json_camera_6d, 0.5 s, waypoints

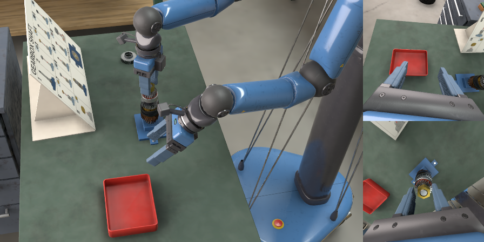R -94 -104 1450, -3 69 72, 37 -67 65, 41. L -71 69 1270, -69 52 51, -3 -72 69, 74. Base. Camera 1155, 3 -69 -72
{"right": {"position": [-0.094, -0.104, 1.450], "rotation": [-0.930, -0.282, 0.234, 0.365, -0.666, 0.650], "gripper": 0.041}, "left": {"position": [-0.071, 0.069, 1.270], "rotation": [-0.723, -0.461, -0.514, -0.034, -0.720, 0.693], "gripper": 0.074}, "base": [0.000, 0.000, 0.000]}

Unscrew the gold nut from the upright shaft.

{"right": {"position": [-0.093, -0.104, 1.449], "rotation": [-0.136, -0.720, 0.681, 0.990, -0.079, 0.114], "gripper": 0.041}, "left": {"position": [-0.071, 0.069, 1.270], "rotation": [-0.723, -0.462, -0.514, -0.034, -0.720, 0.693], "gripper": 0.074}, "base": [0.000, 0.000, 0.000]}
